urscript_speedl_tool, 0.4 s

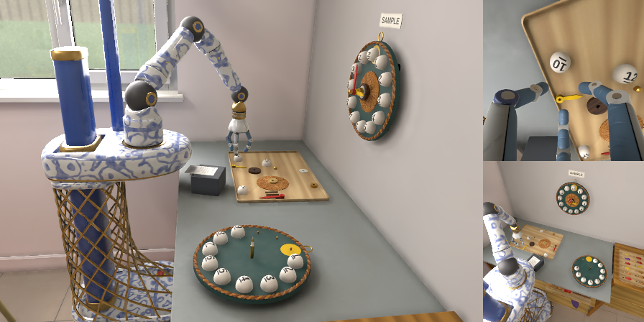R 2 589 1556, 0 100 0, 76 0 -66, 54, tips 0 -35 146, 30 18 146, -30 18 146. Base. Camera 660, 1 38 92, 100 -3 0

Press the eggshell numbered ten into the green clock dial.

speedl(in_tool([0.073, -0.067, 0.023, 0.00, -0.02, 0.54]), a=5)
rq_move(159)
set_thumb([0.000, 0.000, 0.000])
set_index([0.000, 0.000, 0.000])
set_middle([0.000, 0.000, 0.000])
set_base([0.000, 0.000, 0.000])
